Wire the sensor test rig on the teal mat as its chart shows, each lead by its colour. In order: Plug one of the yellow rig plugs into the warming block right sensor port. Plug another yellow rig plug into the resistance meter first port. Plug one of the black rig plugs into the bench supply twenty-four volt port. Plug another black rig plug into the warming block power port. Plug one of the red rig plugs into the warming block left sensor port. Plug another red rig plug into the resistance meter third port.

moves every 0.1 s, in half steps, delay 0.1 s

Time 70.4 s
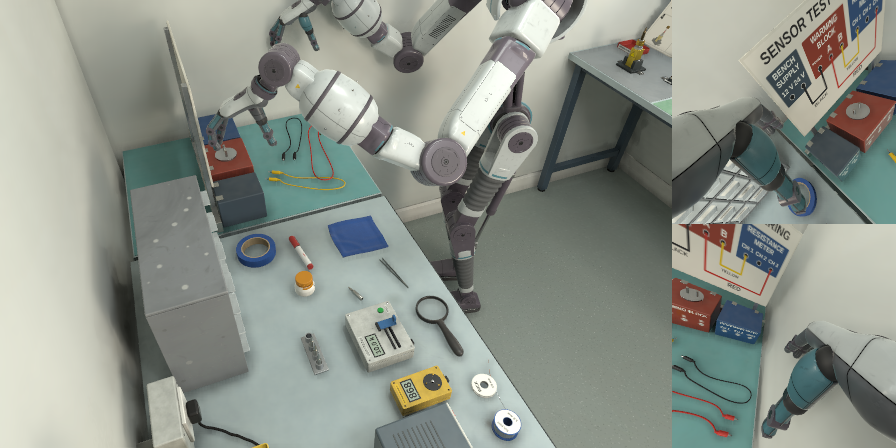C544 R461697687501600500400501501119t521486652i530630654m506630655e564719719 L437692535500600501600500500119t521513652i530370654m506370654e559690508

hold
Ri499500500m500498500
Ri497500500m500476498
Ri494500500m501446482
Ri493500499m502433454
Rm502450448
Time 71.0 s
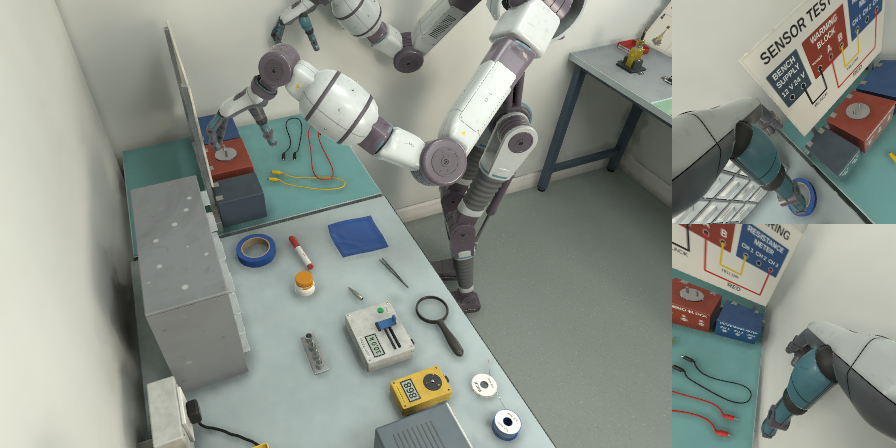C544 R461697687501600500400501501096t521486652i524628653m506577636e564719719 L437691535500600501600500500119t521513652i530370654m506370654e559690508

Rm502478462
Rm501494484
Rm501498492
Rm500499494
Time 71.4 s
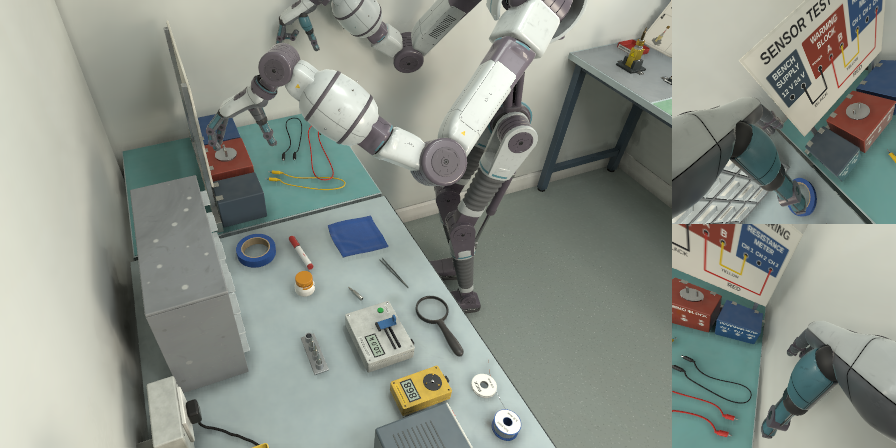C544 R461697687501600500400501501083t521486652i522625654m508554598e564719719 L437691535500600501600500500119t521513652i530370654m506370654e559690508

B500501501
B500504505
B500507510
B501511515
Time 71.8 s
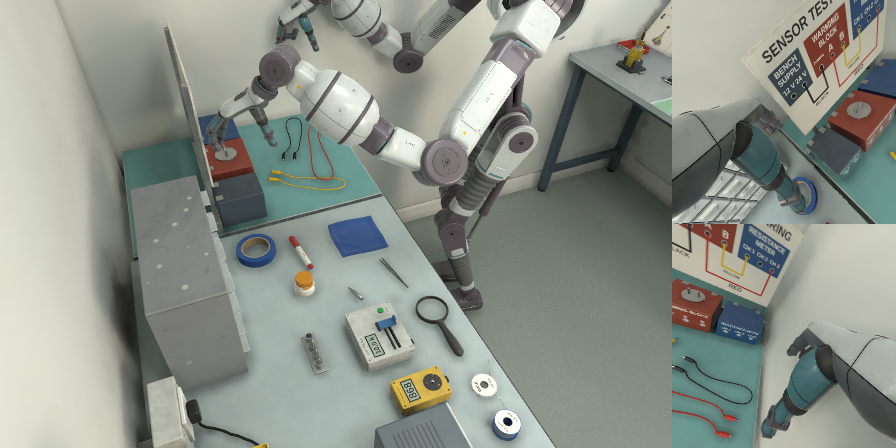C544 R461697684501600500400501500083t521486652i522625654m508554593e563719717 L438691532500600500600500501119t521513652i530370654m506370654e561690505

B501516520
B501520525
B500523529
B500525533
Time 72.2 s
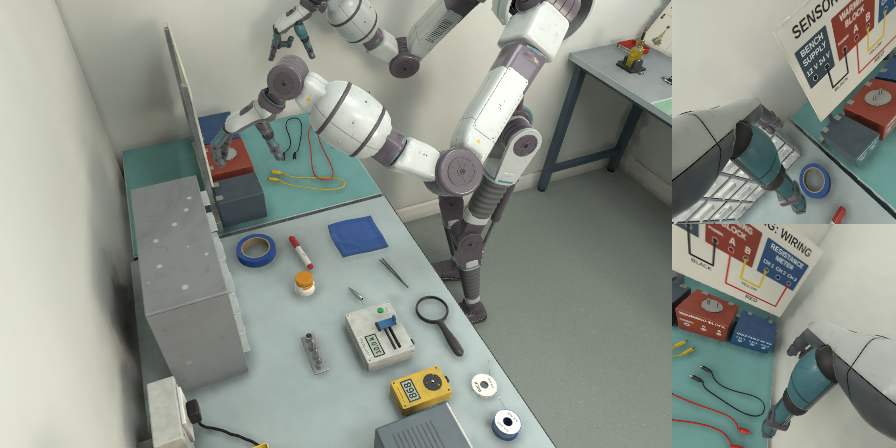C544 R457697664501600500400501493083t521486652i522625654m508554593e557719705 L445692511500600501600499508119t521513652i530370654m506370654e569690494

B500528537
B501531541
B501534544
B500536547
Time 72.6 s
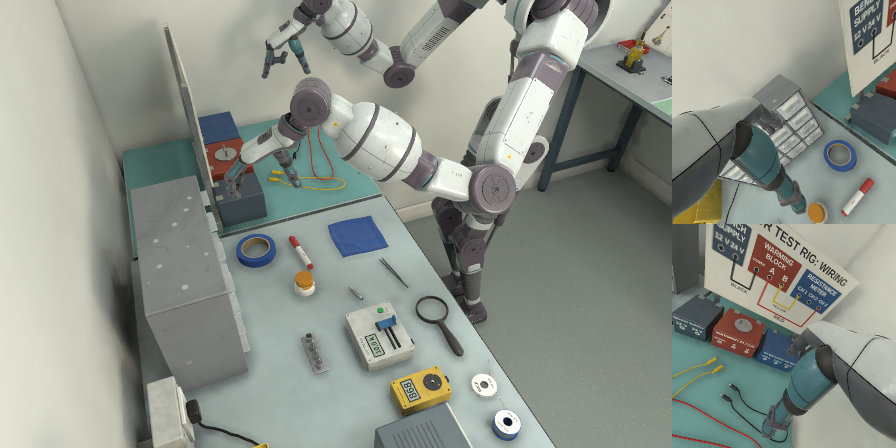C544 R455697632501600500402501481083t521486652i522625654m508554593e549719684 L461691479500600501598500519119t521513652i530370654m506370654e586690475

B500537549
B500539551
B500540552
B500541553
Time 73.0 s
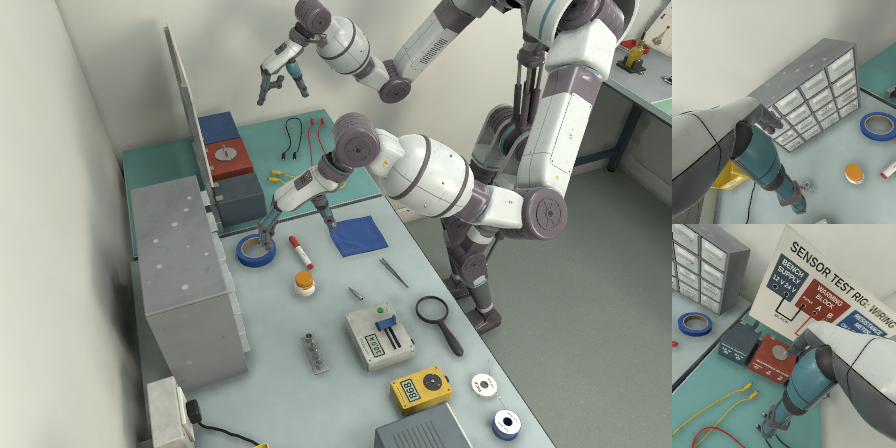C544 R457697591501600500405501467083t521486652i522625654m508554593e543719656 L485691440500600501594500533119t521513652i530370654m506370654e610690455

B500540554
B500540554
B500540553
B500540551
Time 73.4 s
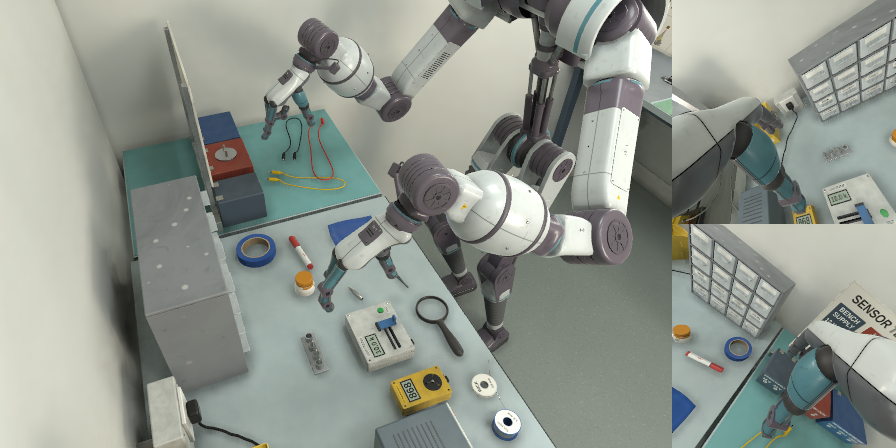C544 R466697548501600501412501453083t521486652i522625654m508554593e541719626 L517692404500600501588500548119t521513652i530370654m506370654e638690438

B500538549
B500536547
B501534545
B501532542
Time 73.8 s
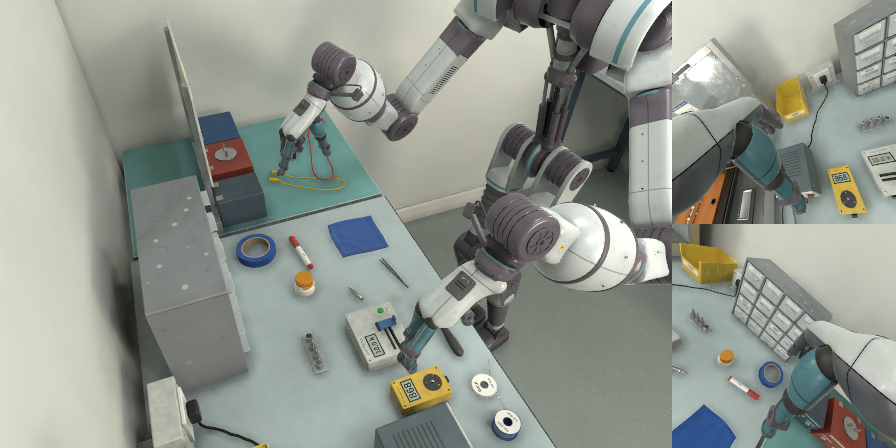C544 R480697512501600501419501441083t521486652i522625654m508554593e543719599 L550692375500600501581500559119t521513652i530370654m506370654e665690426

B500529539
B500526535
B501523531
B501520526
